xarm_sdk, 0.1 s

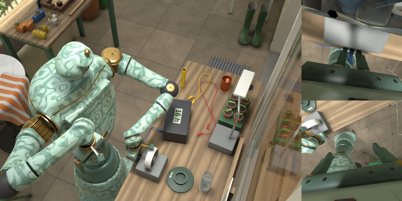R 300 -198 405, 0 0 -100, 0 -100 0, 110. L 323 35 49, 7 1 -100, 19 -98 0, 24. Base. Camera 821 -502 1511, -36 48 -80, 82 57 -2
right.set_servo_cartesian([300.1, -197.9, 404.6, 179.7, -0.1, 0.0])
right.set_gripper_position(850)
left.set_servo_cartesian([322.8, 35.2, 49.4, 180.0, -3.9, 10.8])
left.set_gripper_position(186)
base.move(0.0, 0.0, 0.0)

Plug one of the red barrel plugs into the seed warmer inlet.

left.set_servo_cartesian([320.5, 36.1, 65.7, 180.0, -3.9, 10.3])
left.set_gripper_position(209)
base.move(-0.1, 0.0, 0.0)
